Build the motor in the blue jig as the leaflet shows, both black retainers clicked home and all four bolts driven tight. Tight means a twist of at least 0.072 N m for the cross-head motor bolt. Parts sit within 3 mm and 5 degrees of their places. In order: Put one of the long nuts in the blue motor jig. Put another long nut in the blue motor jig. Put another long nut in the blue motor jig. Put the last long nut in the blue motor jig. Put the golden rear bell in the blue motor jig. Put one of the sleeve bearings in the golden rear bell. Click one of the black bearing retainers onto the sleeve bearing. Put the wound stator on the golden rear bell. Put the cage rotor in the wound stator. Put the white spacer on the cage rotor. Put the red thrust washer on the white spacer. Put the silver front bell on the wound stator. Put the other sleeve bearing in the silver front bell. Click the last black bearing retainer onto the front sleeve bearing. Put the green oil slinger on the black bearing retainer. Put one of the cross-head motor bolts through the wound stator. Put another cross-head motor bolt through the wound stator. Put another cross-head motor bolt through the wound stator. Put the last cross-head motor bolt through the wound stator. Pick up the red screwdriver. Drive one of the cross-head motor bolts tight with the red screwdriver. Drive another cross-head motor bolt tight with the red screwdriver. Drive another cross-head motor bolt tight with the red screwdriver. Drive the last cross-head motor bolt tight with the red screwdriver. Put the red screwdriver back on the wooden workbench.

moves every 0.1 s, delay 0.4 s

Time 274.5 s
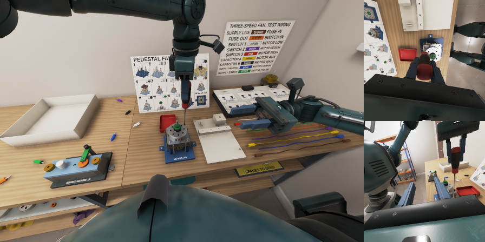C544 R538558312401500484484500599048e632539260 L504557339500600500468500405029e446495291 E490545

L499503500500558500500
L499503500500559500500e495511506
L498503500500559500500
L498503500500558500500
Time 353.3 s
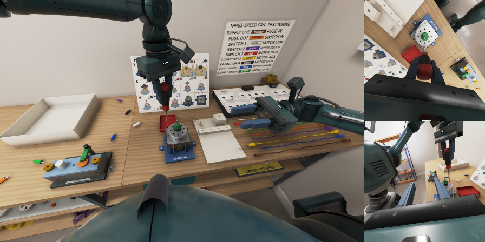C544 R538557312401500484484500599048e632539260 L486557335500600500414500448028e426496290 E490545

L498503501500558500500e495513506
L498503501500558500500
L498503501500558500500e496512505
L498503501500558500500
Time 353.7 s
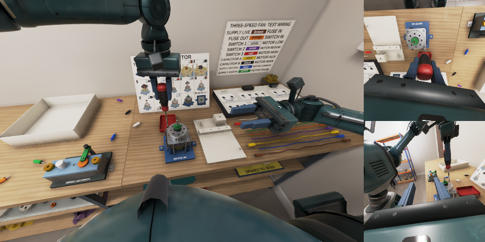C544 R538557312401500484484500599048e632539260 L486557335500600500405500531028e423502292 E490545

L498503502500558500500e498512505
L499503502500558500500
L499503502500558500500e499511504
L500503501501558500500
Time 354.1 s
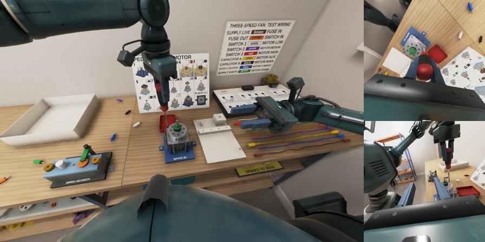C544 R538557312401500484484500599048e632539260 L485557335500600500461500592028e422506294 E490545

L500503501501558501500
L500503502500555501500e501508503
L499503502500535500500
hold
